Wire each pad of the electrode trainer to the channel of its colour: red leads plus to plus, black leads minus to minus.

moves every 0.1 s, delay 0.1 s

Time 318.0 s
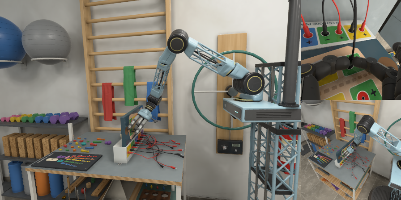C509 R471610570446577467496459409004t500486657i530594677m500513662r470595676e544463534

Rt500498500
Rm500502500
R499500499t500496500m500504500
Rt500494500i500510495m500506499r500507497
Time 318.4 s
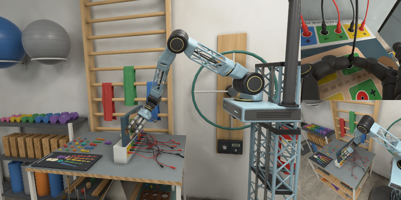C509 R471610570446577467497459409007t500484657i530594677m500514662r470594676e544463534

Rt500495501i500519490m500504499r500516492
Rt500497501i500524486m500502498r500523487
R501501499t500500501i500519487r500525483
R508503497500502497500i500512490r500515489
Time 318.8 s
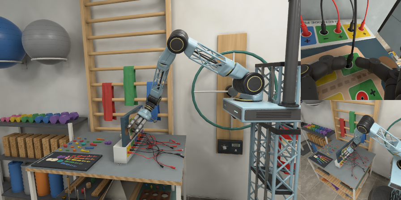C509 R471610570446577467497459409016t500479657i530615666m500518661r470613667e544463534

R515506495500503495500i500508493r500508493
R512506495i500505496
R504505498i500505496m500499500
Ri500504496
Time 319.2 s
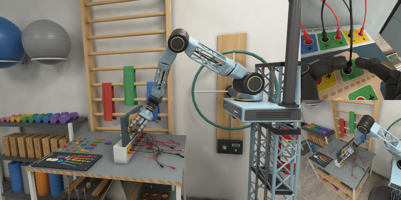C509 R475612568448579468493459409015t500480658i530622660m500518660r470624658e545463533

Ri500502498r500501499
Ri500502498
Rt500503500m500497500
R500500500t500505500m500495500
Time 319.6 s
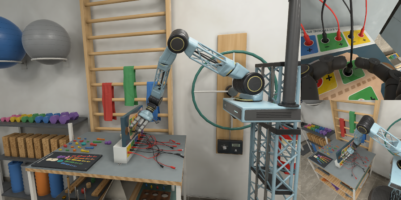C509 R475612568448579468493459409014t500480658i530622660m500517660r470625657e545463533

Rm500495500
Rt500504500m500495500
Rt500504500m500495500
Rm500495500
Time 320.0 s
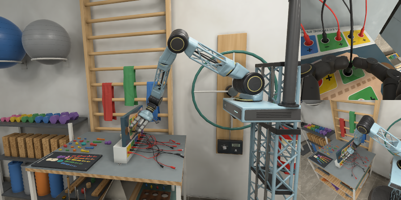C509 R475612568448580468493459409004t500485658i530622660m500512660r470625657e545463533

Rt500499500m500499499
Rt500507496i500501499m500487493r500496503
Rt500514491i500497502m500476484r500493506
Rt500520487i500494505m500469477r500493506
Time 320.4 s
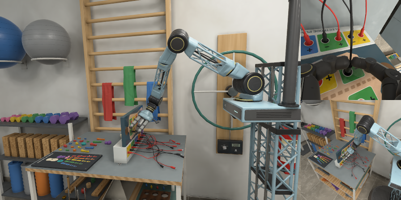C509 R475612568448579468493459409002t500485658i530622660m500510660r470624657e545463533

R499499500i500492506r500492506
R496498501i500494504r500492506
R493498502i500496503r500492506
R490498502i500499501r500492505
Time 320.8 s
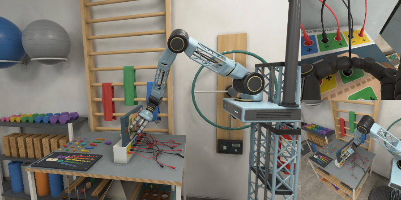C509 R475612568449580468493459409000t500487657i530610669m500509659r470615665e545463533

R488499502i500501499r500492505
R487499502r500492505
R489499502r500492505
R489498502i500497502r500492504
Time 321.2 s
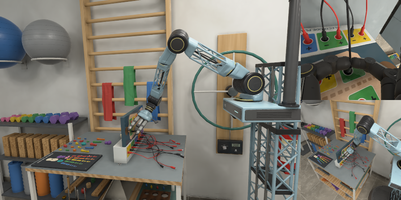C509 R473612569448580468492459409000t500488656i530608670m500509659r470605672e544464533

R491498502i500495503
R495498501
R499498501i500498501r500496501
R502499500i500498501
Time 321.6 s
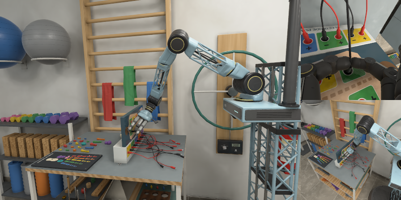C509 R473612569448579468492459409000t500487656i530603673m500509659r470597675e544463533

R503499500
hold
Ri500498501
hold
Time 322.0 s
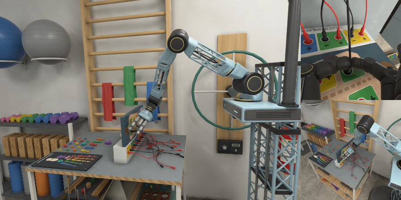C509 R474612569448579468493459409000t500487657i530602673m500509659r470594676e545463533

hold
Rt500516490i500501499m500474481r500503499
Rt500507495i500511493m500487491r500512494
Rt500496500i500520487m500503499r500522488
Rt500492501i500520486m500510500r500521487
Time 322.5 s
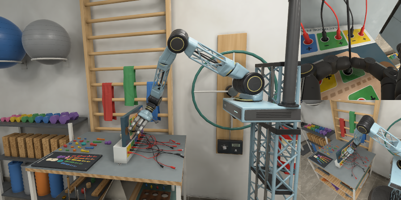C509 R474612569448579468493459409000t500487657i530606671m500509660r470600673e545463533

Rt500492501i500514489m500511500r500516489
Rt500493501i500508493m500509501r500512490
Rt500497501m500503501r500508494
Rt500499500i500502498
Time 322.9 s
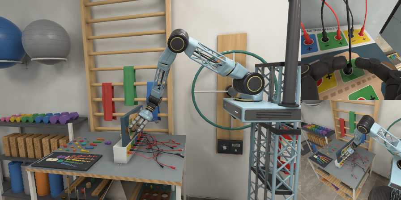C509 R474612569448579468493459409016t500480658i530623659m500519660r470619661e545463533

R504497499t500501500m500499500
R510492497500499500500m500499500e504493496
R521486493500495500500e509485495
R533481488501490499500e514479495
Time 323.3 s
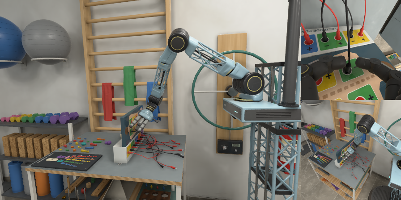C509 R477610568449579468494459409016t500479658i530625657m500519660r470625657e547460532

R542482483502482499500e516478497
R545488478503474499500e512484496
R543496475504469499500
R540500475504466499500
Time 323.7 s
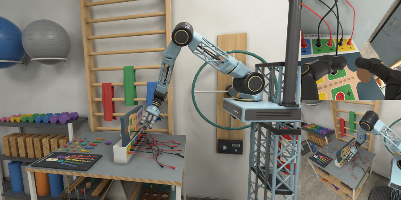C509 R493604560459581458518462409016t500480658i530625657m500518660r470625657e552453530

R536500475504465500500
R532500476504464500500
R526501476504463501500
R521502477504462501500
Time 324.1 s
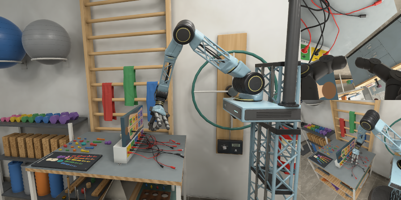C509 R507604550481584449559468426016t500480658i530625657m500518660r470625657e553451527

R518506479504462502500
R516513479504463502500e494512480
R515521479503464503500e491517479
R514526478503464503500
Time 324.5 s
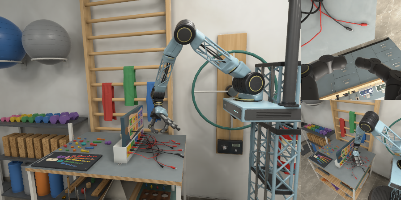C509 R515607541505586450589474464016t500480658i530625657m500518660r470625657e551455519

R514529479502464504500
R513530479502464504500
R514531480501465504500
R514530479501465504500
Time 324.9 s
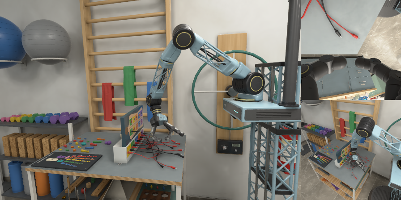C509 R521619533523588459597480512016t500480658i530625657m500518660r470625657e547463512

R514530479500465505500
R514531479500465505500
R513530481499467504500
R512528483499470504500
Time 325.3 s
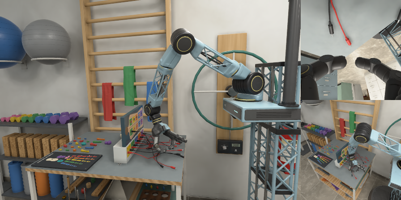C509 R527632525534590473581486557016t500480658i530625657m500518660r470625657e546470503

R509522486499477503500
R507515490499485502500
R503508495500492501500
hold
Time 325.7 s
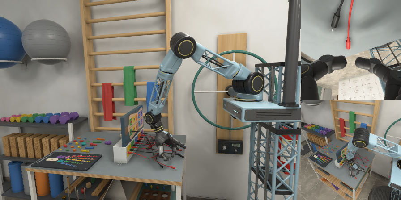C509 R530640520538591482561490578016t500480658i530625657m500518660r470625657e545474498

hold
R500499500500500500500
hold
R500500500
R501504500498501497500
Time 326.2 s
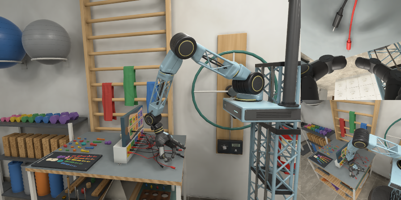C509 R530640520538591483560490579016t500480658i530625657m500518660r470625657e545474498

R501509501495502494500
R500517502494503492500
R499522502494503493500
R500524500496502495500
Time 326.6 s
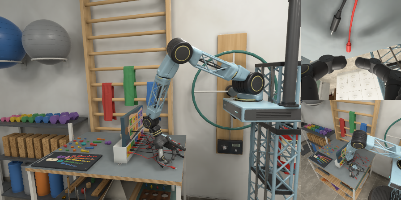C509 R531645520545586477561489578016t500480658i530625657m500518660r470625657e541480502

R501522500
R501517499
R501512499
R501507499
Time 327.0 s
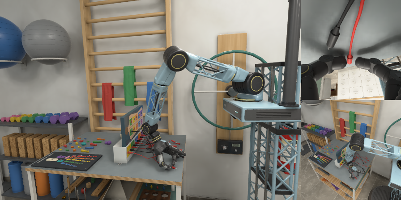C509 R531653520547584474562489578015t500480658i530625657m500518660r470625657e536491505

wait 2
Rt500499502
hold
Rt500501501m500497500
R501502501t500503501m500495500
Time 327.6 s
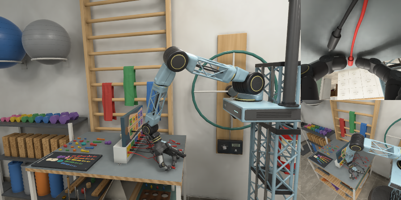C509 R531653519546585474562490578014t500480657i530625657m500518660r470625657e536490505

hold
Rt500503501m500495500
Rt500503501m500495500
Rt500503501m500495500
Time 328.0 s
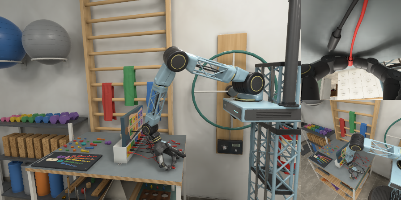C509 R531653520546585474562490578006t500483657i530625657m500513660r470625657e536490505

Rt500498501m500499500
Rt500500499i500497502m500497498r500499501
Rt500501499i500493506m500495497r500494505
Ri500493506m500496497r500491507
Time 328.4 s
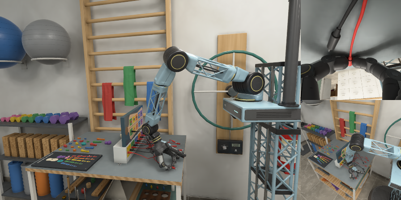C509 R531654520547585474562490578005t500483656i530622659m500512660r470623658e536490505

R501500501t500502500i500492506m500495498r500491507
R501496501i500492506r500492506
R501492500i500492506r500492505
R500489500t500503499i500492506r500492505
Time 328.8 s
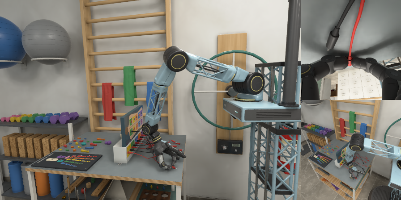C509 R531652520547584474562489578005t500483657i530615664m500511660r470612667e537489505

R500490500i500492505m500496498r500492505
Ri500492505m500498499
R500498500t500502499i500496503r500499501
Ri500500501r500502499
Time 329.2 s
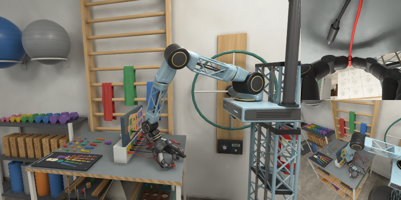C509 R531650520547585474562490578005t500483657i530607669m500511660r470605671e538487504

Ri500502499r500504498
hold
Ri500502499r500502498
R501498501500502500500t500504499i500503498m500495498r500502498
R502492504500505500500t500506497i500499500m500491495r500500499
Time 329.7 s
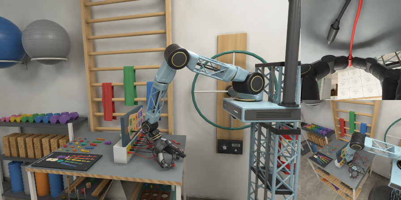C509 R531649520547584474562490578005t500483657i530609669m500511660r470609669e537487504

R504484510501511500500t500508496i500497502m500487493r500495503
R507473517502520499500i500493504r500492505
R506467524503527498500t500509495i500492505r500492505
R502467530503532497500t500510494m500484491r500492504
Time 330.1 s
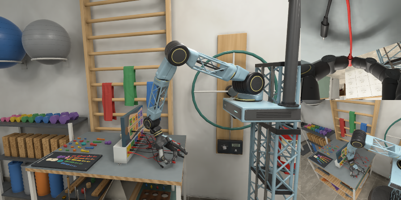C509 R533644523543585469573488567004t500484658i530607670m500511661r470606671e539481509

R497472533503533496500t500512493i500494503m500482489r500493503
R493476535503534496500m500481488
R491479536502534496500t500513492m500480487r500498501e503486528
R491480537502534496500r500501500
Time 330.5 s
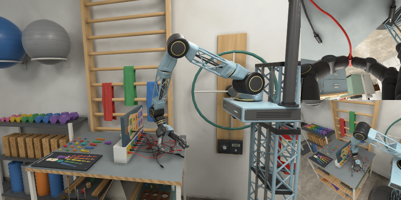C509 R531631537527585455596481522004t500484658i530599675m500511661r470597675e542469523

R490480537501534496500t500514491i500501499m500479486r500503499
R490479536500534495500i500502499m500478486
R489480536500534495500t500515491r500502499
R485482534500534495500m500477485
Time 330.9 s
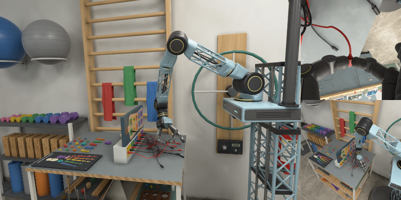C509 R527622552508585447593475475004t500484658i530599674m500511661r470599674e544464534

R481485531499534496500
R475487528499534496500t500516490i500499501m500475483r500499500
R470489526498533496500
R467491525498533496500t500517489i500497501m500474482r500498501
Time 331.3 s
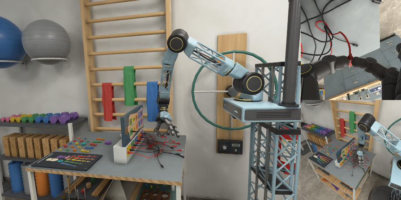C509 R519617563491584447573470439004t500484658i530600674m500511661r470600674e546461540

R466491524497534497500
R466491524497534498500t500517488m500473480r500498501e502497504
R466491524497534498500t500518488i500498501m500472480r500497501
R465492523497533498500
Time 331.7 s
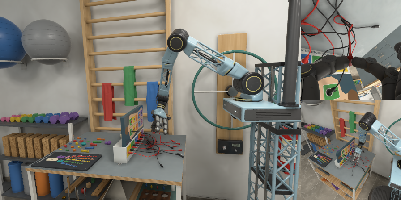C509 R506613573471583452536463414004t500484658i530597675m500511661r470598675e546460544

R465493522497531499500
R466497519497524500500
R469500514498516500500
R476503509500509500500i500499500r500499501
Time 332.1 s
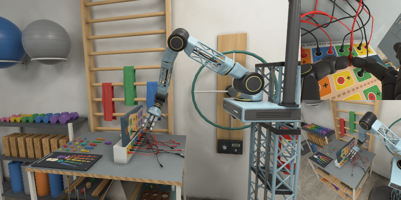C509 R491611582456582464497459409004t500485658i530596676m500511661r470595675e547460544

R485502504
R494501501500501501500
Rt500516489i500499501m500475483r500498501
Rt500512491i500496502m500480487r500495502
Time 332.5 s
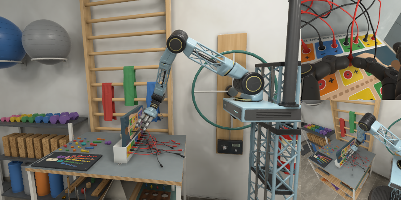C509 R484612585453582467490458410004t500485658i530595676m500511661r470595676e545462545

R500500500t500509494i500495502m500485491
R500500500501500500500i500498501m500486491r500498501
Ri500501500r500501499
hold
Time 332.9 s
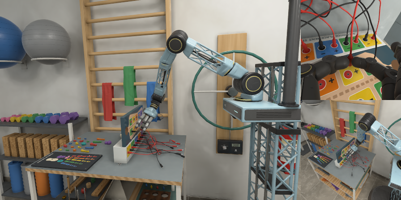C509 R484612585453582467490458410004t500484658i530591678m500511661r470591678e545462545

R499499500i500502499r500503499
R494496504500499501500
R489493508500498502500
R488494508500498502500
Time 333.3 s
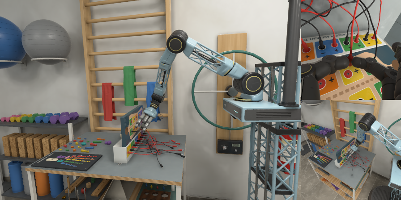C509 R483611585453582467490458410004t500484658i530593677m500511661r470594677e545462545

R490498505
R492500501
R494501499
hold
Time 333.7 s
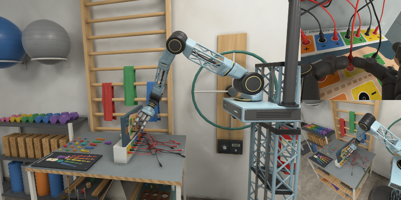C509 R479610588452581466493458409004t500484658i530594677m500511661r470594677e545463546

R499500500
hold
hold
R500500500
